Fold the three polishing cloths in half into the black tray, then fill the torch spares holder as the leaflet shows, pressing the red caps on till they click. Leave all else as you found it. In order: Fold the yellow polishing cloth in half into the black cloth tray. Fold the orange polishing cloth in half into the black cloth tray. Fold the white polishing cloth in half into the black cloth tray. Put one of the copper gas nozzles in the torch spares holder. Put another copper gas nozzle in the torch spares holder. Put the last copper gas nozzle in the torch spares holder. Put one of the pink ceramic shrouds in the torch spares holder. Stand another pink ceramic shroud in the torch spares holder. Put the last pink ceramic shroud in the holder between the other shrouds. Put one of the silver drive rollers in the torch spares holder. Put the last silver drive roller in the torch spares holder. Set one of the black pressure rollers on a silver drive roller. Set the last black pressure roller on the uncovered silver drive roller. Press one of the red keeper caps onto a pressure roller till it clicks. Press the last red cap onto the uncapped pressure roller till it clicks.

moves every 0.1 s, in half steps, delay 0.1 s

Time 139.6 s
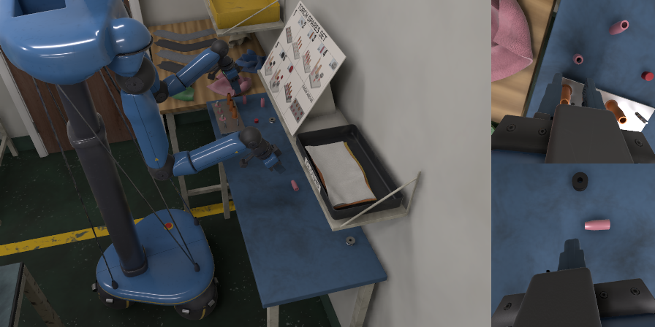C543 R521787548547586519537500407000e417755525 L477781679525596511540500408032e396752637

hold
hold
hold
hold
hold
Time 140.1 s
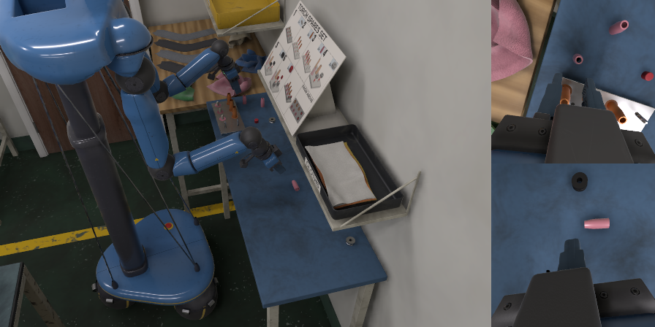C543 R521787547547586519537500407000e417755525 L477781679525596511540500408032e396752637

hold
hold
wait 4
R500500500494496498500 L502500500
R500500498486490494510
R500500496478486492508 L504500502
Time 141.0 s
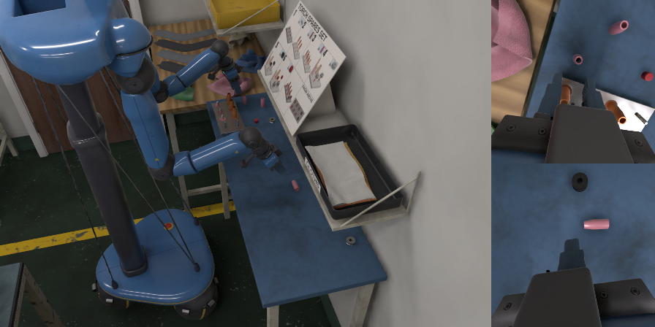C543 R521787547547586517539497408000e417755525 L477781679525596511540500408032e396752637

R502500496474484490509 L506500502
R502500494472482488500 L506500500
R502500494470482488506 L506500500
R502500494470482490500 L506500502
R504498494472484490503 L504500502
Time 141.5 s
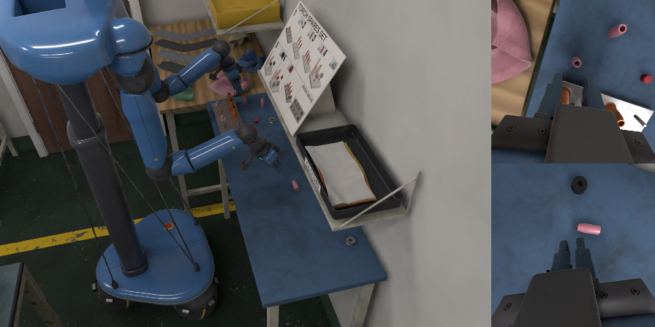C543 R522787546554584503552470420012e415756525 L479782679525596511540500408032e397752637

R504500494472486492500 L504502502
R504500494472486492503 L506502500
R504500494472486492500 L506502500
R502500494474488494500 L504502502
R502500494474490494500 L504502502
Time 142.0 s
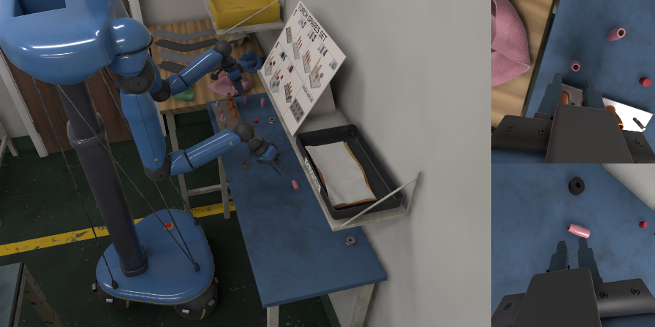C543 R523787544560579489559446440018e413756524 L481782679525596511539500408032e399752638

R502500494472492494505 L506502502
R502500494472492498500 L506504502
R504498494472492500500 L506504502
R504500492470492502500 L506504502
R506500494468494504505 L506504500
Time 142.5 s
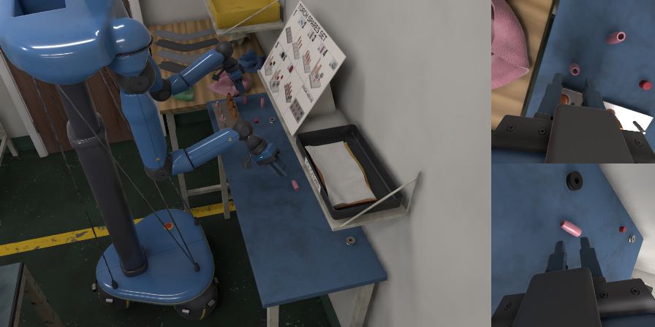C543 R524787542564573474562432461023e414756525 L482783680525596511540500408032e400751638

R506500494468494508500 L506506500
R504500494466492510500 L508508502
R506502494466492512500 L506508502
R506502494468492514504 L506508502
R506500494468494514500 L506510502
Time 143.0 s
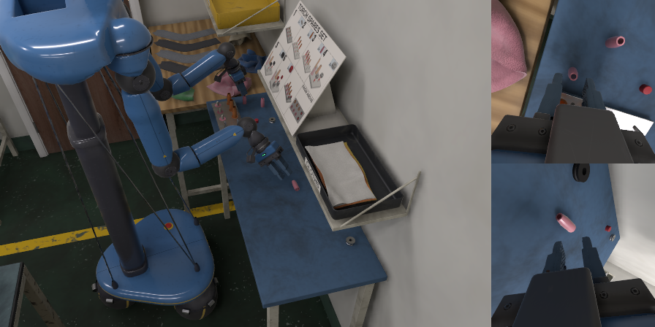C543 R525788541559567456571430488032e420755528 L484785680525596511540500408032e401751638

R506502494468494516500 L504508502
R508502496470494518500 L504510500
R508502494474494518503 L504510500
R508502494476496518500 L502510502
R506502496478496518500 L502512502
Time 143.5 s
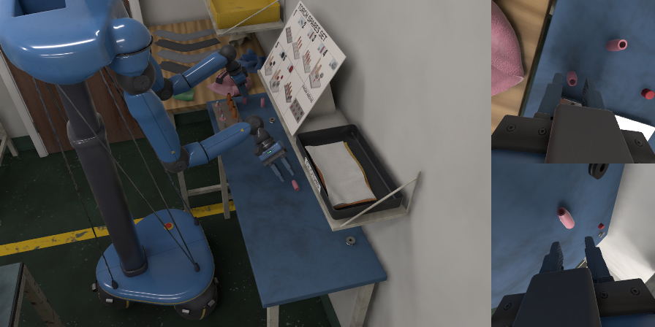C543 R527788539552562441581443511035e427754533 L485788680525596511540500408032e401751639

R508504498478496520500 L502514500
R510504496478498522500 L502514500
R510504496480498524500 L502516500
R512504498480496526503 L500518500
R512506498480498526500 L500520500
